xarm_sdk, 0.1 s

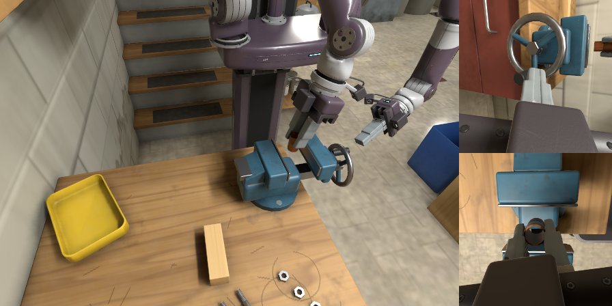R 490 -130 181, 6 -30 -95, -99 -17 0, 24. L 450 95 96, 33 -85 -40, -20 -48 86, 0. Camera 889 -377 581, -69 16 -71, 22 98 0
right.set_servo_cartesian([489.7, -130.2, 181.1, -179.7, -17.5, -80.2])
right.set_gripper_position(213)
left.set_servo_cartesian([450.0, 95.4, 96.0, 115.1, -19.2, 12.6])
left.set_gripper_position(0)

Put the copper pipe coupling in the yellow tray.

right.set_servo_cartesian([487.7, -149.5, 181.4, -179.7, -17.5, -80.4])
right.set_gripper_position(2)
left.set_servo_cartesian([449.7, 95.5, 96.1, 115.0, -19.2, 12.6])
